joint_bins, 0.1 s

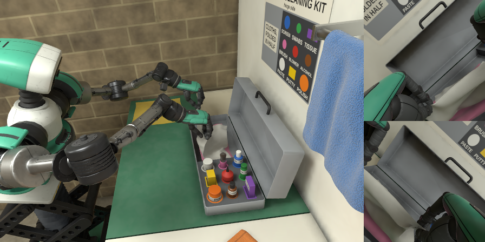R joints 119 24 -106 95 -127 60 -103, 640 11 130, 25 2 -97, 96 16 25, 0, tips 15 32 124, 21 48 125, 8 47 126, -13 47 122, -28 49 109. L joints 67 45 -38 105 41 -75 31, 644 198 145, 25 -2 -97, -96 15 -25, 0, tips 16 -38 123, 22 -48 125, 3 -44 124, -13 -47 122, -28 -49 109. Torso joints 166. Base. Camera 546 -767 707, 2 84 -55, 99 -8 -10

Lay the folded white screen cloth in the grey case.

128 129 128 129 128 127 128 0 128 128 128 128 128 128 128 128 128 128 128 128 128 128 128 127 128 128 129 127 129 129 0 128 128 128 128 128 128 128 128 128 128 128 128 128 128 128 128 128 128 128
